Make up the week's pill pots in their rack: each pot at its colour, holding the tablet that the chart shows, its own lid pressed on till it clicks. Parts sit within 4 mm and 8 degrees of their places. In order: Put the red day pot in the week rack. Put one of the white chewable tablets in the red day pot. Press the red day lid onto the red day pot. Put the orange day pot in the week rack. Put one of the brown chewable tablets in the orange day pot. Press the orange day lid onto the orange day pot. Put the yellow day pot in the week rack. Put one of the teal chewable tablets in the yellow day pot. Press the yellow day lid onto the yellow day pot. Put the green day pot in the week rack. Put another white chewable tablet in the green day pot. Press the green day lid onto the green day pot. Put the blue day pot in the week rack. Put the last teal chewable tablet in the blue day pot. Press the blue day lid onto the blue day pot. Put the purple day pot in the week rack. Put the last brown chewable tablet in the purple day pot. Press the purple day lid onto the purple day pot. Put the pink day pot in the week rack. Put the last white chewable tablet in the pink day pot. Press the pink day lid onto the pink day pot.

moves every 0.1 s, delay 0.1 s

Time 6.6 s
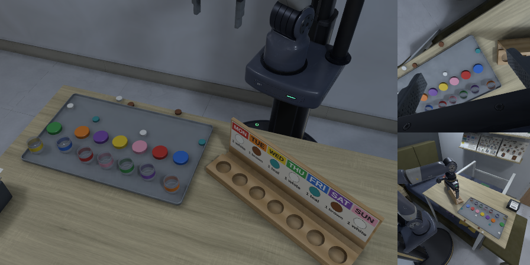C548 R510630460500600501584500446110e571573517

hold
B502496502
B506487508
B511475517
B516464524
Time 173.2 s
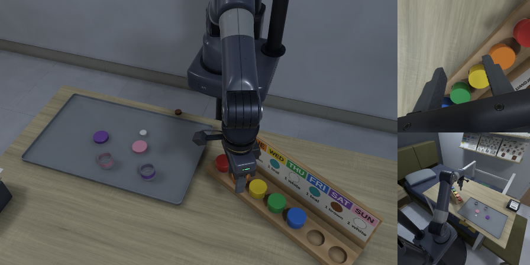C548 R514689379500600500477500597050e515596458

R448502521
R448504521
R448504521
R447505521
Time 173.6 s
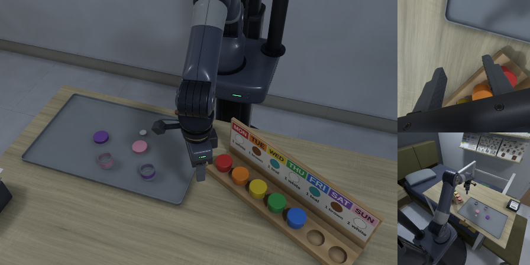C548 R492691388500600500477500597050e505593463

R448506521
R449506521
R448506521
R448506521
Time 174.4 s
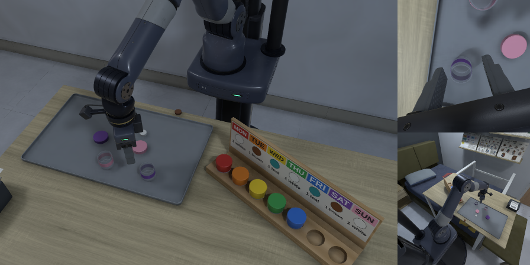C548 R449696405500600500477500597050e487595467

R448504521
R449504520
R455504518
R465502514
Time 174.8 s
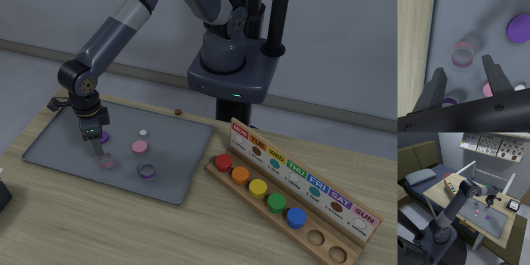C548 R424699414501600500477500597050e473601470

R481500508
R494500503
hold
hold
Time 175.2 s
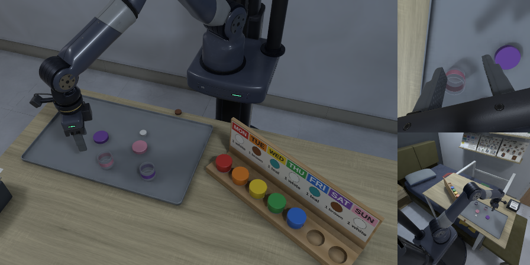C548 R417699417500600500477500597050e471602471

hold
hold
R502499500
hold
hold
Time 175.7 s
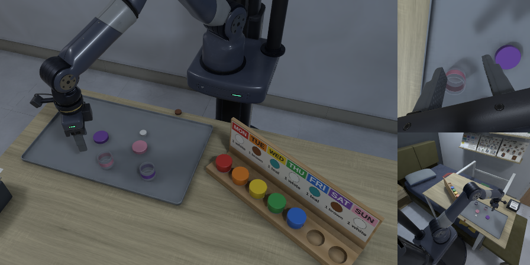C548 R417699417500600500477500597050e471602471

hold
B500504500
B500514500
B500528500
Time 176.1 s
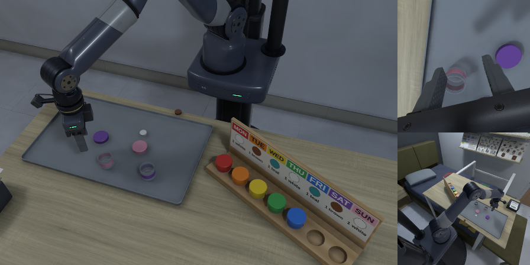C548 R418699417500600500477500597050e472602471

R503499500 B500542500
B499552499
B499558499
B500558499
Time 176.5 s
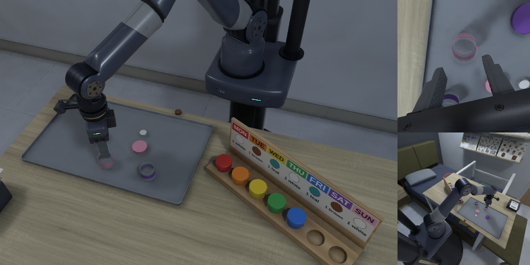C548 R437699411500600500477500597050e487602465

B500554500
B500548500
B500538500
B500525500
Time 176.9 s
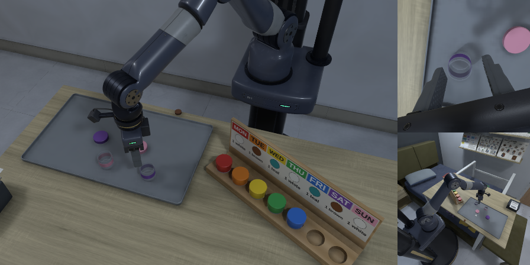C548 R458699403500600500477500597050e509602458

hold
hold
hold
hold
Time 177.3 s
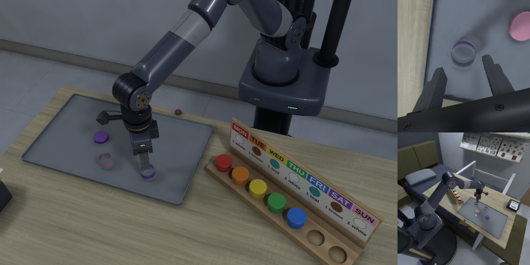C548 R461699402500600500477500597050e515602456

R501501501500500500508
R501510501
R502520500
R503524500
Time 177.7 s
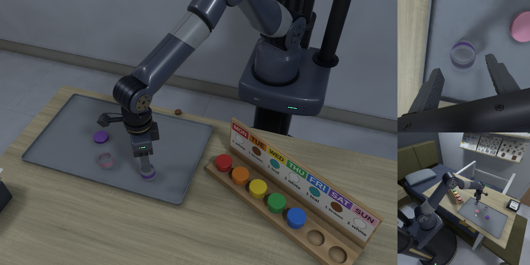C548 R462704402500600500477500597058e514604454

R502524500
R501518501
R501512501500500500478
hold
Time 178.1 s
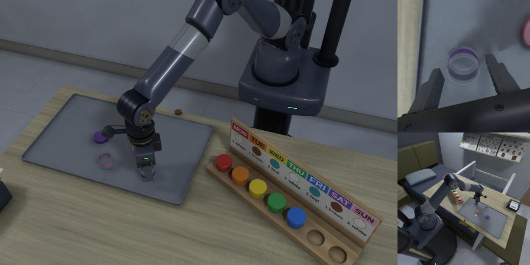C548 R462712402500600500477500597058e512607452

R500501501
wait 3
R501500501500500500495
hold
hold
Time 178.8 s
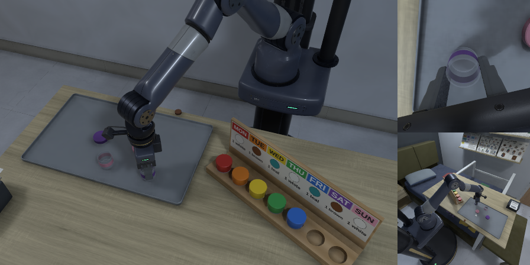C548 R462713402500600500477500597040e512607452

R500490500
R500481500
R500475500
R501478501
R501486501
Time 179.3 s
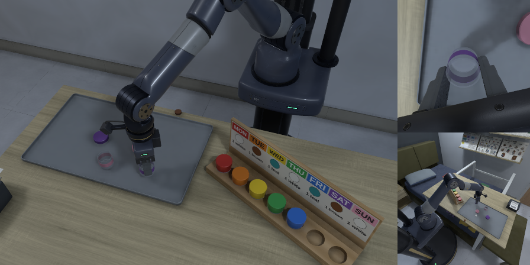C548 R462706402500600500477500597040e514605454

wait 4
R500499501
hold
hold
R500500501
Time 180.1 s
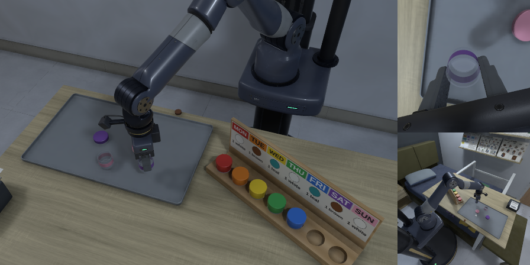C548 R462703402500600500477500597040e515603455

hold
hold
R507486498
R516474494
R530472487
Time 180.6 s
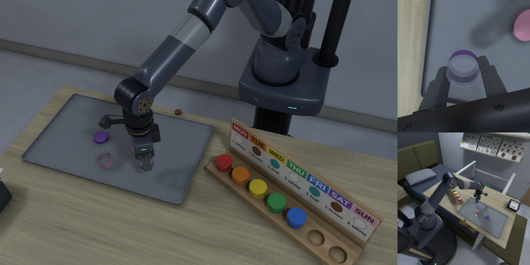C548 R464699401500600500477500597040e518600456

R541478482
R548482479
R549486479
R550490478
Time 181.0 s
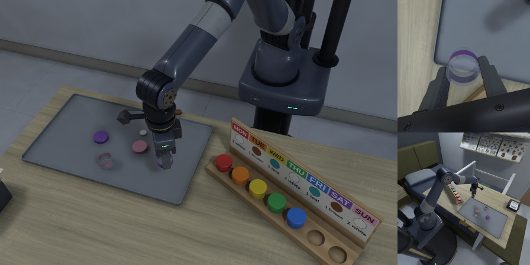C548 R479691394500600500477500597040e526596455

R550493478
R551495477
R549496478
R550497478
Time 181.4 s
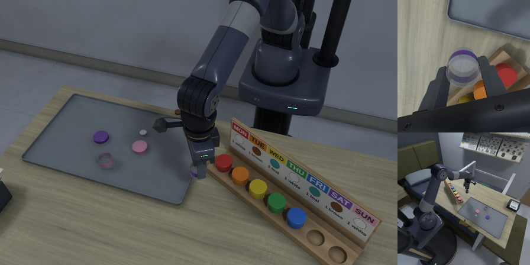C548 R503688382500600500477500597040e539593451

R550497478
R550498478
R549498478
R550499478
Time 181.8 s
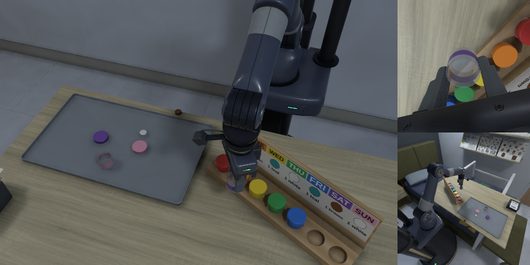C548 R522687373499600500477500597040e546594448

R550499477
R549500478
R548501478
R549506478
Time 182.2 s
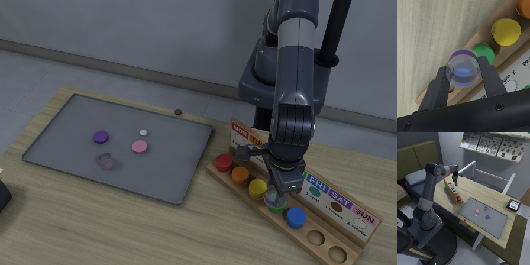C548 R544687363499600500477500597040e555597442

R547513479
R539523483
R529531488
R516531493499499499500
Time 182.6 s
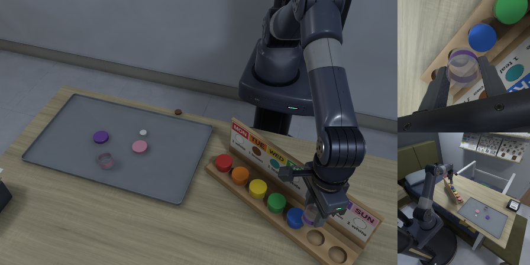C548 R564693354499600500477499597040e563605434

R505524498
R500513501
hold
hold
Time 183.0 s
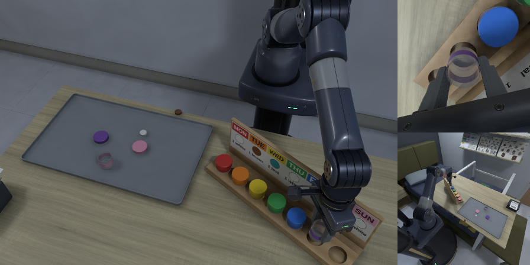C548 R568704352500600500476500597040e566610430

hold
hold
R498499502
hold
hold
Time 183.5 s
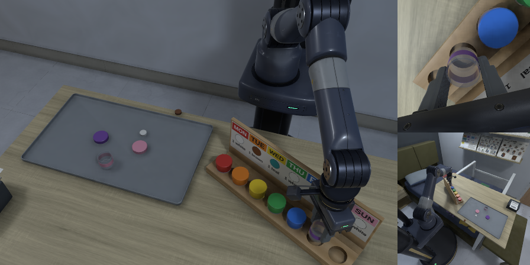C548 R568704352500600500476500597040e565610430

hold
R499502501
R499505501
R499509501
R500511501
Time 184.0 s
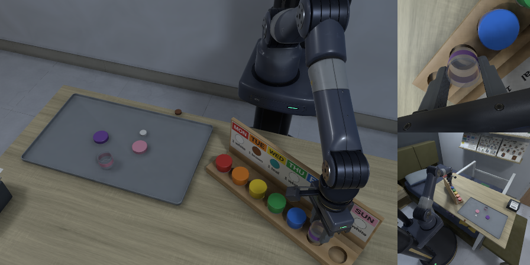C548 R568705352500600500476500597040e565611429

R500511501
R500508501
R499505501
hold
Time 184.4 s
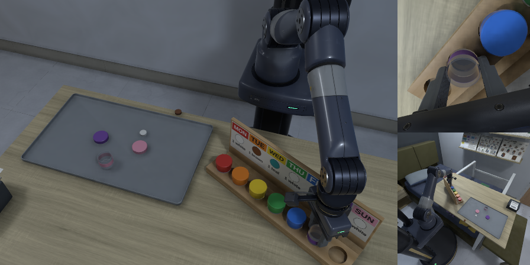C548 R568710352500600500476500597040e565613428

hold
R499500501500500500514
R499500501500500500505
hold
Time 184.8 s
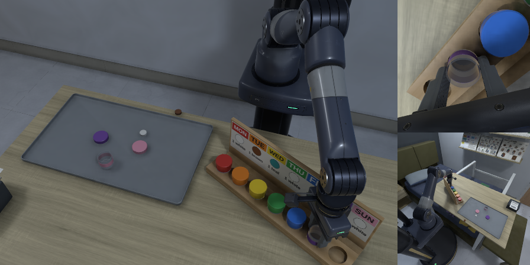C548 R568710352500600500476500597047e565613428

hold
hold
hold
R500484501
R498469503500501500500
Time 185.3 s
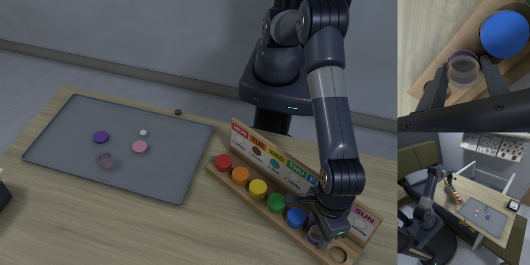C548 R568710352500600500476500597045e565613428

R490463511500507500500
R480466519500513500500
R472472526500516500500
R467479531500518500495
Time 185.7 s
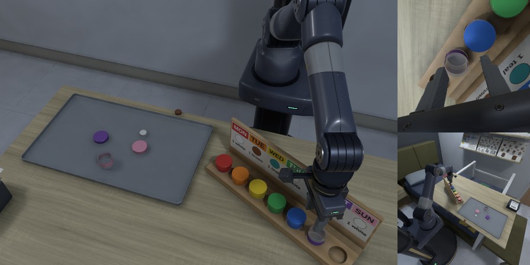C548 R562695357500600500489500599045e563604434

R465485533500519500500
R464489534501520500500
R463491534501520500500
R464493534500519500500
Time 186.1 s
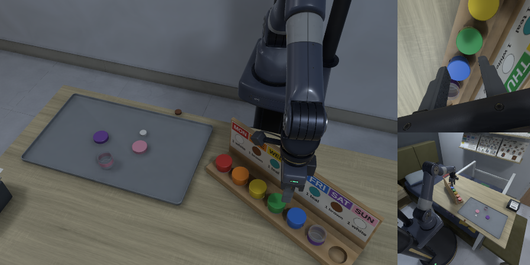C548 R547689371500600500518500598040e557594446

R464494534500519500500
R464495535501519500500
R463496534501519500500
R464497534500519500500
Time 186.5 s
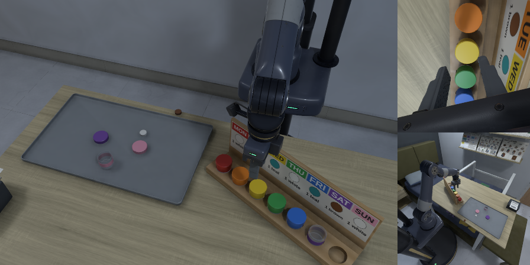C548 R531687386500600500546500589040e551587456

R464498535500519501500
R464498536500519501500
R465499536501519500500
R466500537501519500500
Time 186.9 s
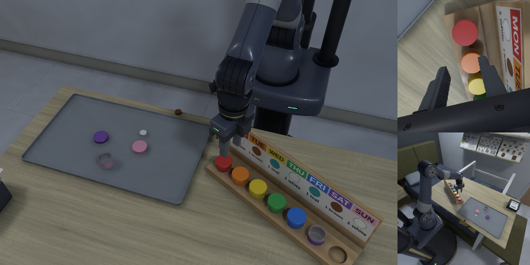C548 R516686401500600500569500572040e546583465

R470502538500519500500
R473503541500519500500
R476504543501519501500
R477505545501519501500
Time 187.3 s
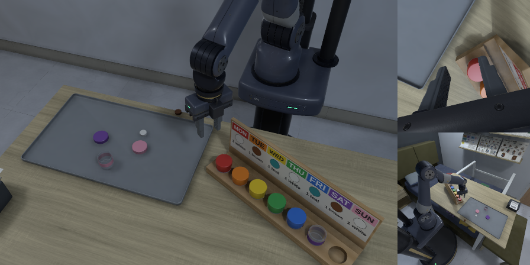C548 R502688420500600500589500546040e542579476

R479506545500519500500
R479507544500519500500
R479507544500519500500
R479508544501519500500
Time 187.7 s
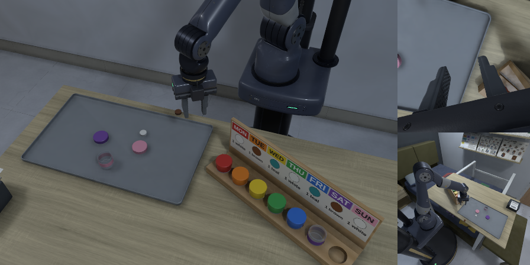C548 R493690437500600500598500522040e541578482

R479511543501519500500
R479514542501518501500
R480520540501512501500
R483526536
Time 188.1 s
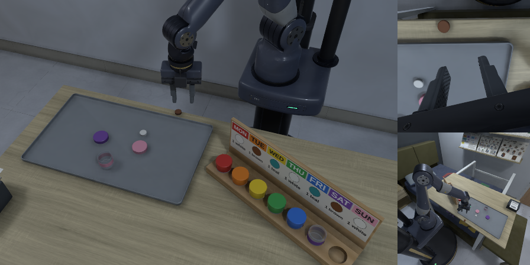C548 R484696456500600500600500495040e537578487

R488527525500501500500
R494522512
R498513504
hold
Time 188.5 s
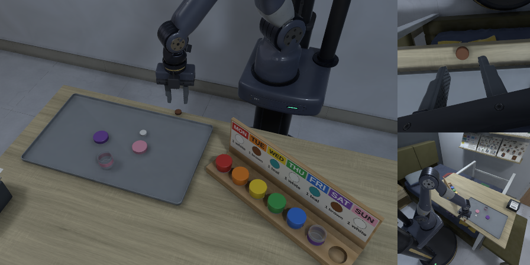C548 R480707465500600500600500493040e527581487

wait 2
R500500500
hold
R501501499
hold
